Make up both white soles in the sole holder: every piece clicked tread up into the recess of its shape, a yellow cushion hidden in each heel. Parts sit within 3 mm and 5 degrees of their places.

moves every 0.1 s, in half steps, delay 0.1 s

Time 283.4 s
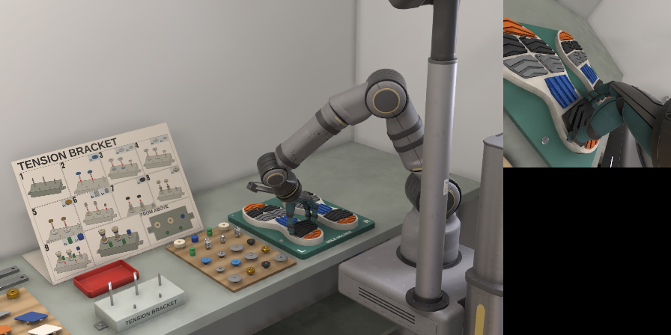C522 R524702651505600499566498575064t511502605i518578605m503578605e568608617

hold
hold
Rt502511500
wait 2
R500496500
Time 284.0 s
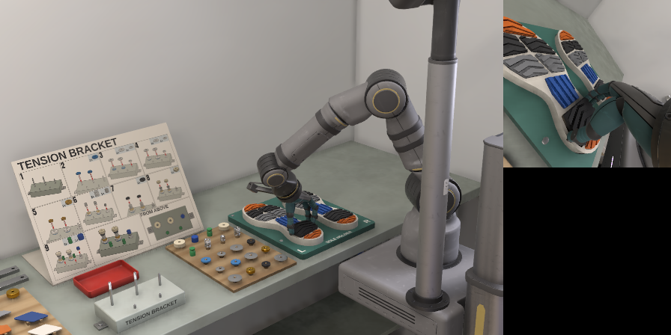C522 R524702651505600499566498576064t512502604i518578605m503578605e568608617

R500494500498500499500
R498496499497500496500
R498498499496500496500
R497502501
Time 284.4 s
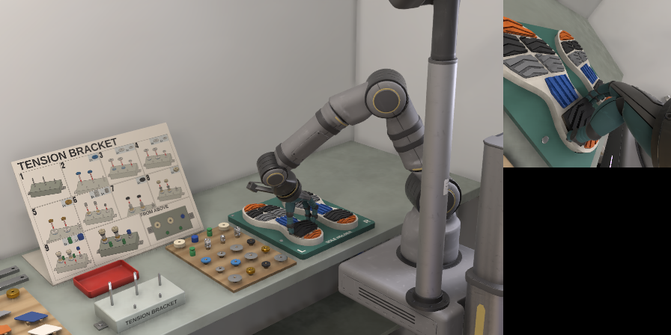C522 R524701651505600498566498576064t513502604i518578605m503578605e568608617

R499504502497500496500
hold
hold
hold
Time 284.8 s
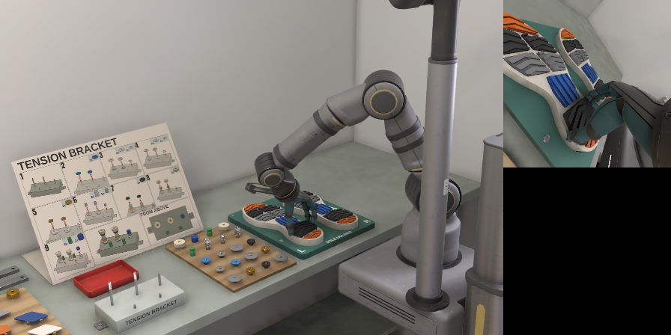C522 R524702651507600497565498576064t513502604i518578605m503578605e567609617

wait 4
Rt500506501i499497501m500498500
Rt499500500i500499500m500499500
Rt500499500i500501500m500501500
Rt500499500i500502500m500502500
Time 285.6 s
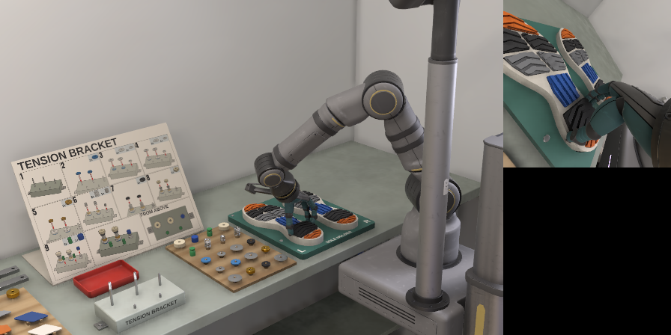C522 R524702651508600496565498576066t512501605i518579605m503579605e567609617

Rt500498500i500502500m500503500
Rt500497500i500503500m500503500
Rt500495500m500503500
hold
Rt500498500
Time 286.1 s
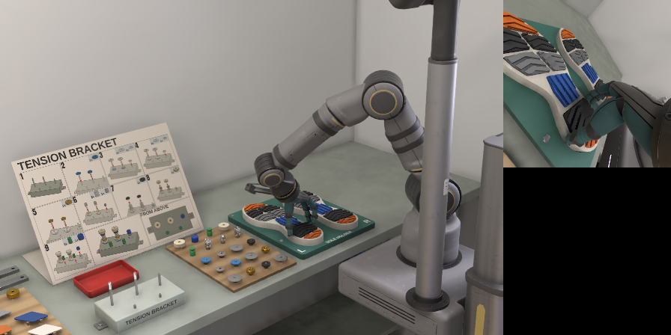C522 R524702651508600496565498576074t512496604i518583605m503583605e567609617

hold
R502490501496500507500
R505474503492500521500
R500464496487502529500
R490464484487502529500
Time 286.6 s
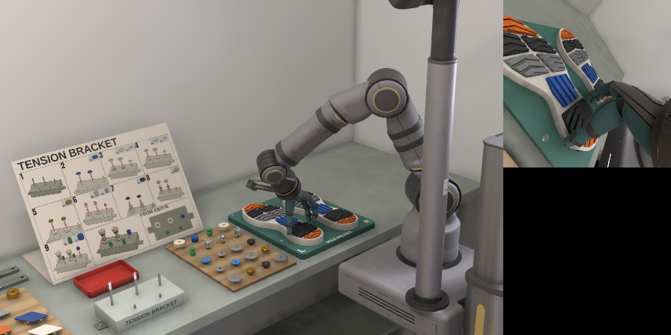C522 R524700650502600494565503576076t512495604i518583605m503583605e569608617

R476476468492502521500
R463490452
R465506453
R476520468499500502500
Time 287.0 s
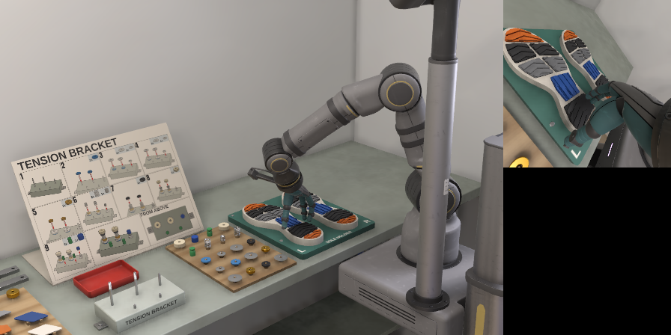C522 R520697645491599490565513575076t512495604i518583605m503583605e576605618

R488528485
R496530496
R500526500
R500526500
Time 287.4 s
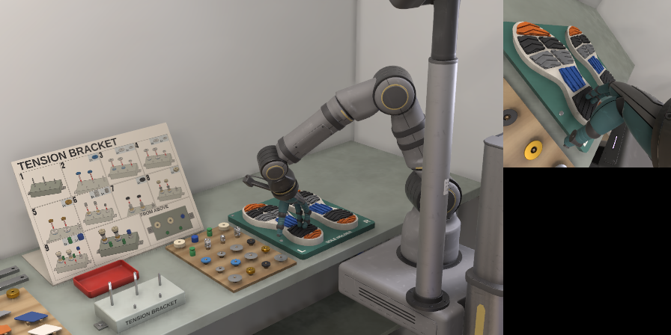C522 R518700642491599491565513575076t512495604i518583605m503583604e572607617

Ri499500500
R500520500
R499512502m500500502
R501496503
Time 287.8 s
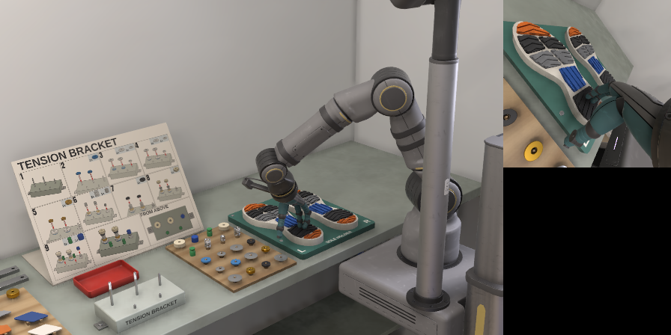C522 R518700642492599492565511575076t512495604i518584605m504583604e571607616

R501490503m500500503
R502490501
hold
hold
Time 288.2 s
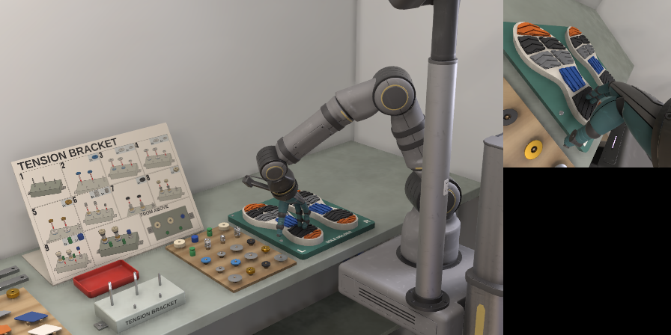C522 R518699642491599491565513575076t512495604i517583605m504584606e572607617

Rm500500499
hold
R501496503t500497500i500504500m500504499
R501480503t500496499i500504499m500505499
R497458501500498500500
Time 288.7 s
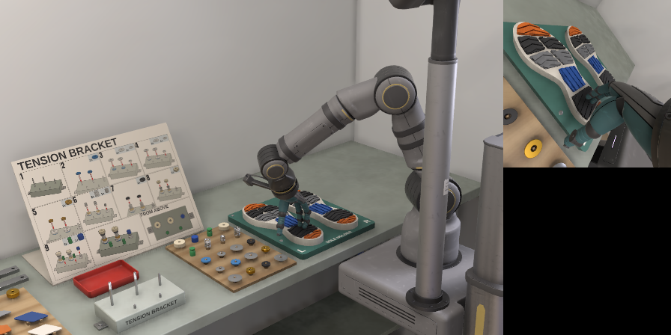C522 R518699642491599490565514575077t512494604i517585605m504584606e573606617

R487432491504486497500
R472418479507472495500
R454420463513456491500
R443430453516446490500
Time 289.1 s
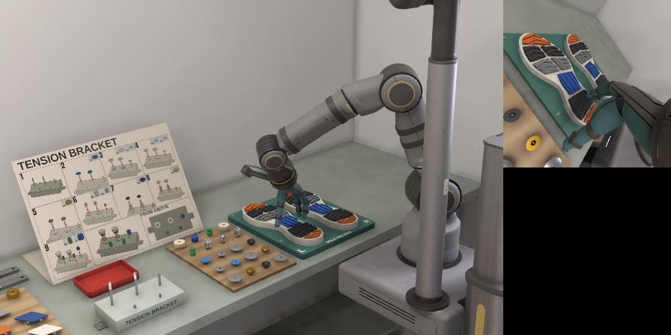C522 R516691641492599491561512578080t512491604i517587604m504588605e576605617

R443448453516446490500
R453462460515454492500
R470478476509470496500
R484488487505484498500
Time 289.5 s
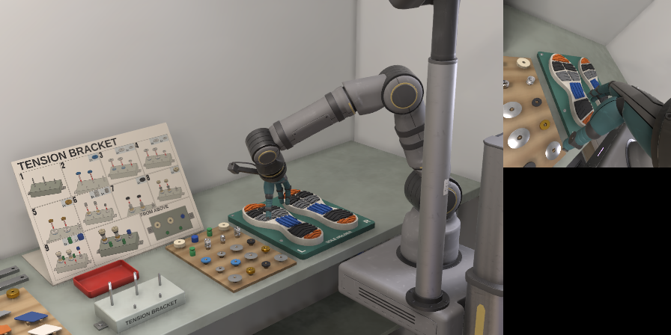C522 R508681634499600498538503592080t512491603i517587604m504588605e575606614

R495496497
hold
hold
hold
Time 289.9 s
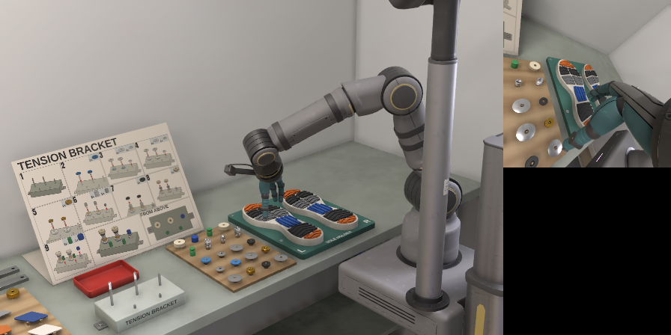C522 R506680632500600500531500595080t512491603i517587604m504588605e574606614

hold
hold
hold
hold
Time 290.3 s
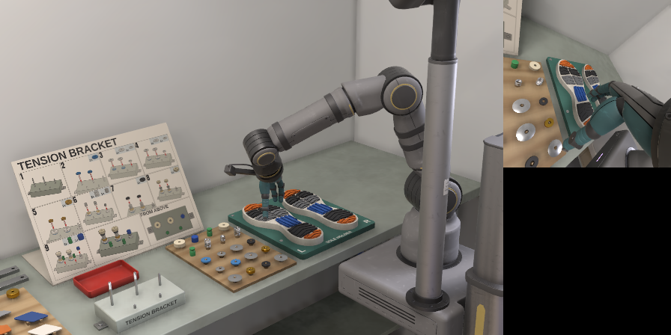C522 R506680632500600500531500595080t512491603i517587604m504588605e574606614

hold
hold
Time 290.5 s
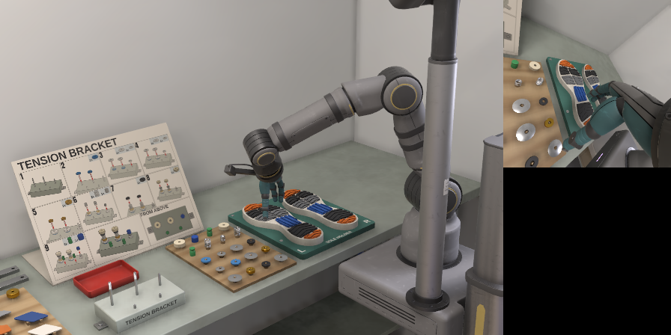C522 R506680632500600500531500595080t512491603i517587604m504588605e574606614

hold
hold
hold
hold
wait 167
done
